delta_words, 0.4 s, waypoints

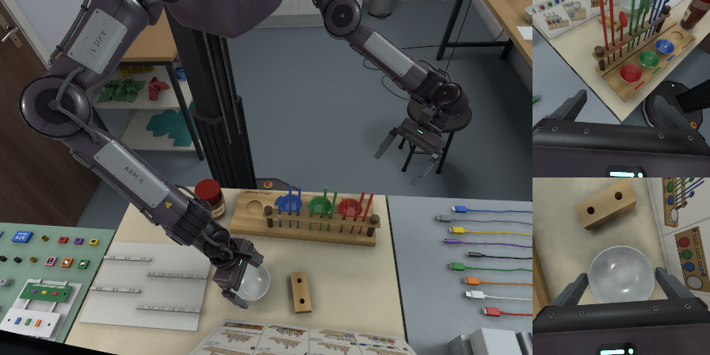R -107 788 312, 30 95 -9, -29 0 -96, 110. L 292 674 567, -57 71 -41, -58 0 81, 110. Base. Camera 831, -7 77 63, 100 9 0

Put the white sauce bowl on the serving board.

R up 1 tipaway 0 close 14 L right 0
